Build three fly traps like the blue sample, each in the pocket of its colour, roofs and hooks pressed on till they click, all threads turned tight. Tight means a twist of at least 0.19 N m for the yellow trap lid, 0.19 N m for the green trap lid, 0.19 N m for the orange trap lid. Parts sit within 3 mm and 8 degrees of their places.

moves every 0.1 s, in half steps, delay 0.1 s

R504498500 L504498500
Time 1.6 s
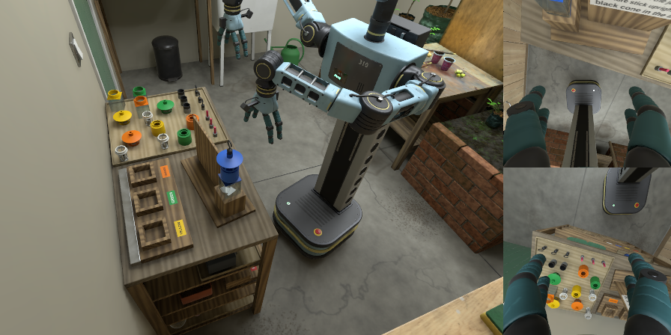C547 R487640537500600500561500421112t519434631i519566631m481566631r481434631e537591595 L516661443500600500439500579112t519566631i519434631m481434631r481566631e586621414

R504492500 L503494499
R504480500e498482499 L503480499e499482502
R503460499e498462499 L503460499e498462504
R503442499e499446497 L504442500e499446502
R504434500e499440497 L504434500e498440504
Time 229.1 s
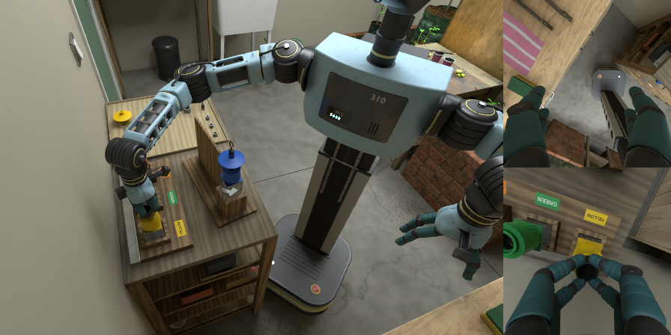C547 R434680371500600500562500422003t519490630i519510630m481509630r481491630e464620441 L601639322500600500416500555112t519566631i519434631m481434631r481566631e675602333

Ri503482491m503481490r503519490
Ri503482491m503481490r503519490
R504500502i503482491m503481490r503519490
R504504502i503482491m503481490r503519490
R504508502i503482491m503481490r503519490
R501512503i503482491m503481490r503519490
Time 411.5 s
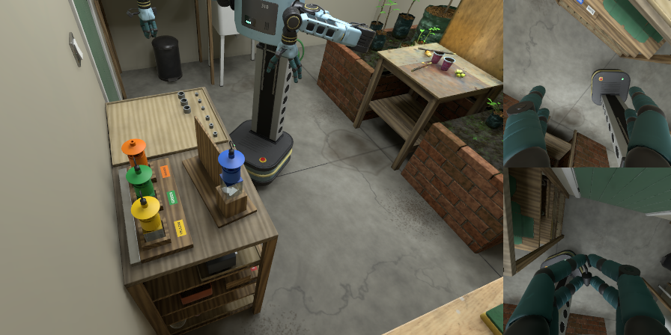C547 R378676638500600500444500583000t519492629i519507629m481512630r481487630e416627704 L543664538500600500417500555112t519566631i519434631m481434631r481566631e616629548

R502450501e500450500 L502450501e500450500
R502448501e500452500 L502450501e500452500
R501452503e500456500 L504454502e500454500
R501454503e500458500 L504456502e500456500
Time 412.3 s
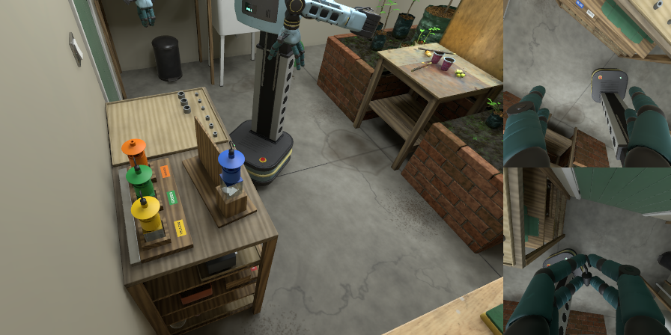C547 R378661638500600500444500583000t519492629i519507629m481512630r481487630e416612704 L543649538500600500417500555112t519566631i519434631m481434631r481566631e616615548

R504456502e500458500 L501456503e499458497
R504456502t500505498i500488494m500480490e500458500 L501458503e498458499
R502458501e500460500 L501458503e499458497
R502456501e500458500 L502456501e499456497
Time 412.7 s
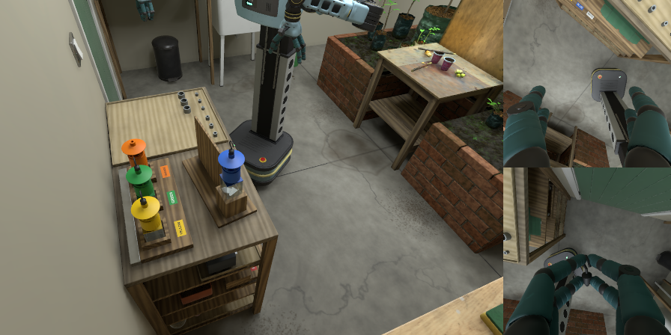C547 R378654638500600500444500583000t519492629i519507630m481512630r481487630e416605704 L543643538500600500417500555112t519566631i519434631m481434631r481566631e616608548

R502454501e500456500 L502454501e500454500
R502452501e500454500 L504454502e500454500
R502454501e500454500 L504454502e500454500
R503452503e500456500 L504452502e500454500
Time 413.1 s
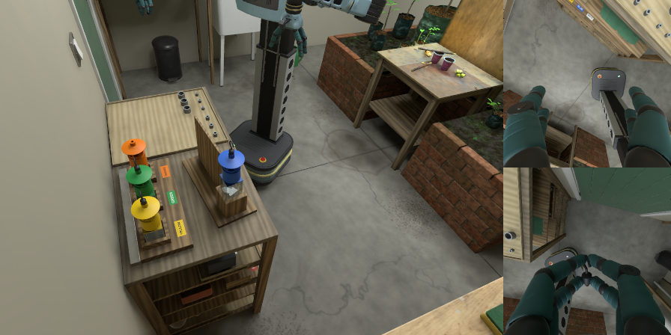C547 R378648637500600500444500583000t518492629i519507630m481512629r481487630e416598704 L543636538500600500417500555112t519566631i519434631m481434631r481566631e616601548

R503454503e500458500 L502456501e499454497
R502458501e500456500 L502460501e500456500
R502466501e500456500 L502468501e502458501
R502476501e500466500 L502476501e502468501
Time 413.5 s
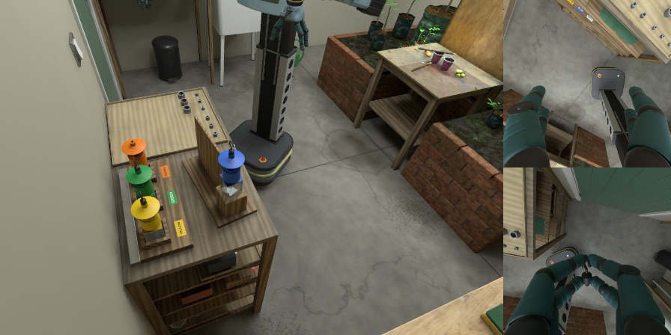C547 R378641638500600500444500583000t518492629i519507630m481512629r481487630e416591704 L543629538500600500417500555112t519566631i519434631m481434631r481566631e616594548

hold
hold
hold
hold
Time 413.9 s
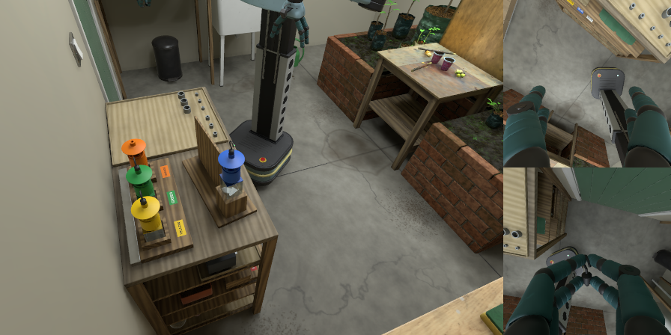C547 R378639638500600500444500583000t518492629i519507630m481512629r481487630e416587704 L543627538500600500417500555112t519566631i519434631m481434631r481566631e616590549

R529504451477474488500
R556508400452450476500
R582504354429430468500
R592494330412424466500t500507497i500485493m500478489r500528482
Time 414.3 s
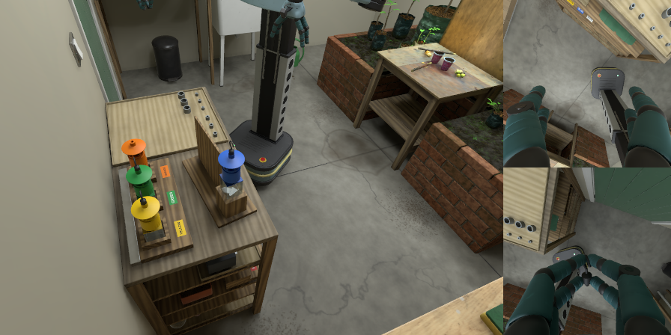C547 R383640629508599488433515573000t518492629i519507630m481512629r481487630e416588703 L543627538500600500417500555112t519566631i519434631m481434631r481566631e616590549

R593474318399428471500t500509496i500483491m500475487r500530480
R585458315390436478500t500510495i500480488m500472484r500533477
R571442317386452488500
R554432323386468494500
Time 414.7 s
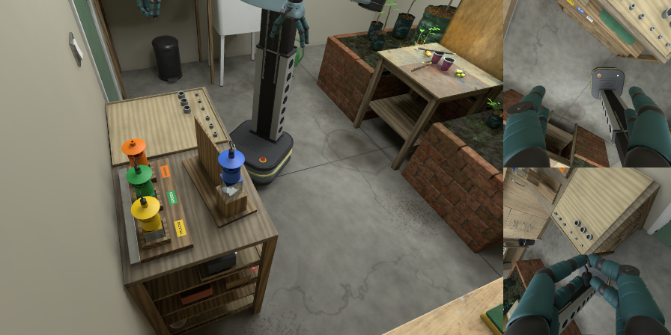C547 R397636600534579449418552525000t518493629i519507629m481511629r481488630e412592698 L543627538500600500417500555112t519566631i519434631m481434631r481566631e616590549

R530432333392488501500e479532450
R509438342400504506500e482538445
R489454355413520512500e486546445
R473470366429532516500
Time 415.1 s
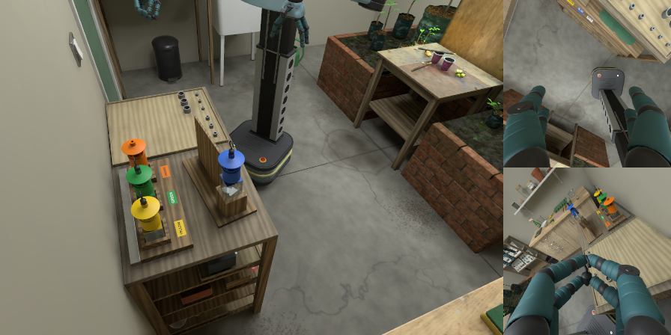C547 R402626572540541418417554486000t518493628i519506629m481511629r481488630e409598690 L543627538500600500417500555112t519566631i519434631m481434631r481566631e616590549

R463494381445542518500
R458516392459546520500
R457536404474550522500
R462554413486550524500t501508497r500533476
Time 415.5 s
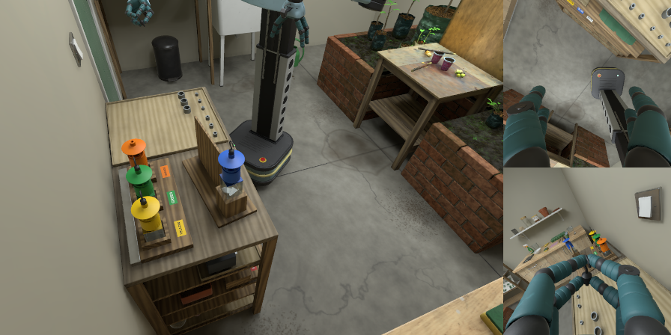C547 R396624553520518404410542489000t518493628i519506629m481511629r481488630e407606681 L543627538500600500417500555112t519566631i519434631m481434631r481566631e616589549

R469566424496548524500
R478574433503544525500
R488574441507542525500
R495572448509538525500e496488425
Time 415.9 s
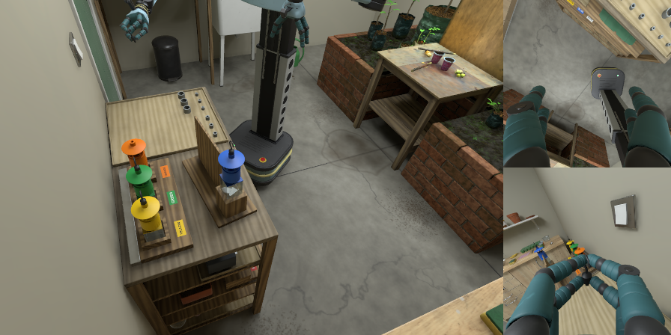C547 R390635541494516402405531511000t518493629i519506629m481511629r481488630e407612671 L543627538500600500417500555112t519566631i519434631m481434631r481566631e616589549

R501566455511534526500
R510560461511530526500t501509497i500480489m500472484r500533477
R517550464507528525500t500516491i500481488m500477487r500519490
R523540464503524523500
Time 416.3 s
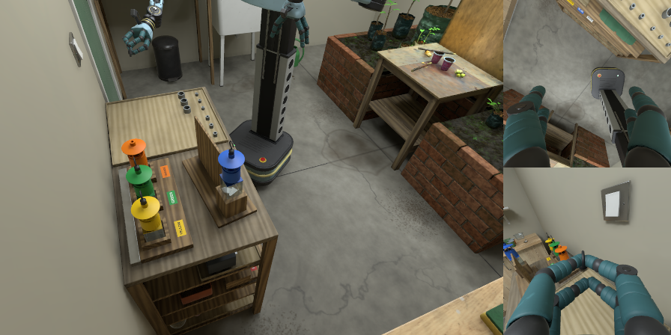C547 R390645533475519405406517529000t519492630i519501627m481506628r481497625e407611660 L543627538500600500417500555112t519566631i519434631m481434631r481566631e616589549

R529528467500520522500t500502501i500509504m500502503r500494505
R532516470496518520500m500501503r500496504
R535506473492514518500t500496502m500500502r500498504
R533498477491510518500m500497501r500501502
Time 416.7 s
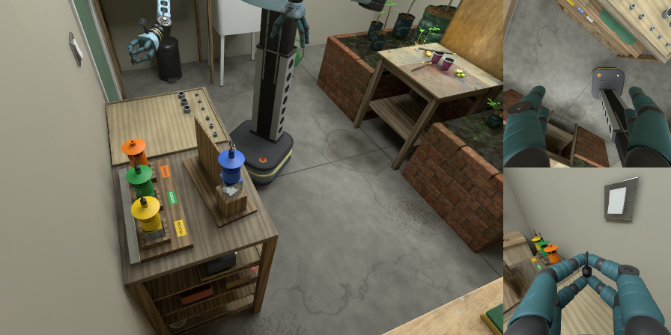C547 R393650528463515408408507539000t519494631i519507630m481508631r481492630e409614651 L543627538500600500417500555112t519566631i519434631m481434631r481566631e616589549

R526494485m500496500r500503501
R516494492495504507500t500508497i500491497m500491496r500508496
Rt500516493i500480490m500480488r500519489
R502498501t500522488i500471482m500472480r500528480
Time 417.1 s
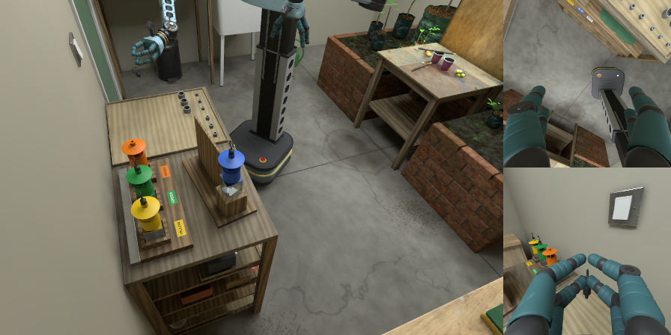C547 R397649525459509409409502542000t519494630i519507630m481505631r481494631e412617647 L543627538500600500417500555112t519566631i519434631m481434631r481566631e617589549

hold
Rm500473481
Rt500517490
hold
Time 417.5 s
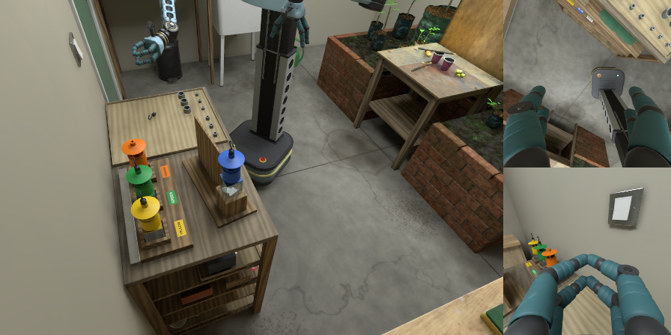C547 R397649525458509410409502542000t519496629i519506629m481504630r481495630e412617646 L543627538500600500417500555112t519566631i519434631m481434631r481566631e617589549

Rt500516491i500476485m500475483r500525483
Rt500509495i500485491m500484490r500517490
Rt500503499i500495497m500493496r500507496
Rt500498501i500501500m500500499r500500499
